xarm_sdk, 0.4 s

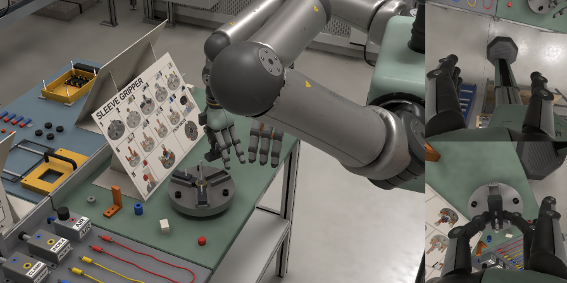R 532 -144 162, -2 2 -100, -81 59 3, 17, tips 0 -18 144, 23 86 142, 0 17 145, -23 79 145. L 311 131 440, 0 0 -100, 0 -100 0, 126, tips 0 76 145, 23 -74 147, 0 -74 147, -23 -74 147. Base. Camera 96 1067 1119, 28 -76 -59, -94 -34 -1
right.set_servo_cartesian([531.6, -144.5, 162.5, 178.4, 0.0, -126.0])
right.set_gripper_position(117)
right.move_thumb(0.0, -18.1, 143.6)
right.move_index(23.0, 86.1, 141.9)
right.move_middle(0.0, 16.9, 145.5)
right.move_ring(-23.0, 79.1, 145.0)
left.set_servo_cartesian([310.9, 131.1, 439.5, 179.9, 0.1, 0.0])
left.set_gripper_position(850)
left.move_thumb(0.0, 75.7, 144.9)
left.move_index(23.0, -74.1, 146.5)
left.move_middle(0.0, -74.1, 146.5)
left.move_ring(-23.0, -74.1, 146.5)
base.move(0.0, 0.0, 0.0)

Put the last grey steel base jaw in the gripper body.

right.set_servo_cartesian([533.1, -143.9, 102.6, 178.3, 0.3, -126.0])
right.set_gripper_position(19)
right.move_thumb(0.0, 4.1, 133.0)
right.move_index(23.0, 88.9, 140.0)
right.move_middle(0.0, -18.1, 126.4)
right.move_ring(-23.0, 79.8, 144.5)
left.set_servo_cartesian([311.0, 129.7, 439.2, 180.0, 0.1, 0.0])
base.move(0.0, -0.2, 0.0)
